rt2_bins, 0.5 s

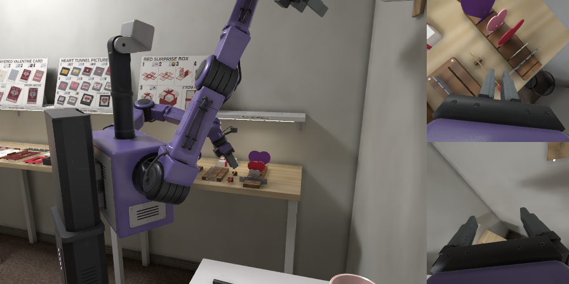R 547 -277 674, 89 -11 -44, -25 -93 -27, 94. L 575 123 77, 49 -11 -86, -22 -98 0, 18. Base. Camera -241 -913 496, 55 80 -23, 83 -56 0

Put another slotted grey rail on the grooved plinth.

0 128 128 128 128 128 128 0 143 95 127 129 128 55 207 128 128 128
